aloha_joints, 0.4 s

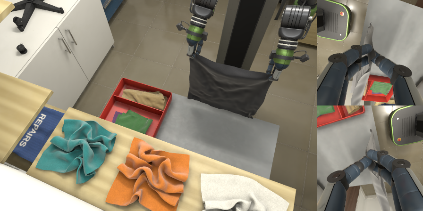R joints -15 2 138 -16 -99 -164, 453 -157 396, 5 0 -100, -99 16 -5, 0, tips 0 -6 146, 12 3 148, -12 4 148. L joints -13 0 137 -15 -96 -164, 453 163 385, 5 0 -100, 99 16 5, 0, tips 0 5 147, 12 -5 148, -12 -5 148. Torso joints 812. Base. Camera 1105 18 1183, -42 -24 -88, -38 92 -8
[-0.236, -0.001, 2.395, -0.261, -1.678, -2.870, 0.00, 0.000, 0.005, 0.147, 0.012, -0.005, 0.148, -0.012, -0.005, 0.148, -0.254, 0.029, 2.406, -0.274, -1.721, -2.868, 0.00, 0.000, -0.006, 0.146, 0.012, 0.003, 0.148, -0.012, 0.004, 0.148, 0.812, 0.000, 0.000, 0.000]

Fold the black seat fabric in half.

[-0.236, -0.001, 2.396, -0.261, -1.678, -2.870, 0.00, 0.000, -0.008, 0.141, 0.012, 0.006, 0.143, -0.012, 0.005, 0.143, -0.255, 0.029, 2.406, -0.274, -1.722, -2.868, 0.00, 0.000, 0.005, 0.141, 0.012, -0.006, 0.143, -0.012, -0.007, 0.143, 0.812, 0.000, 0.000, 0.000]
